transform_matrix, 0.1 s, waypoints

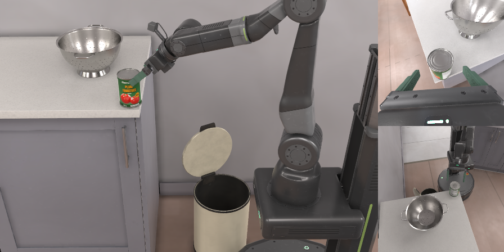R 539 -230 1026, 69 -23 -68, -32 -95 0, 110. Camera 387 1144 1726, 0 -84 -55, -100 0 -1
matrix: 0.649 -0.320 0.690 0.539 -0.218 -0.947 -0.234 -0.230 0.729 0.001 -0.684 1.026; gripper: 0.110

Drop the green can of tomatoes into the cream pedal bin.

matrix: 0.647 -0.323 0.691 0.573 -0.222 -0.946 -0.234 -0.241 0.729 -0.002 -0.684 0.993
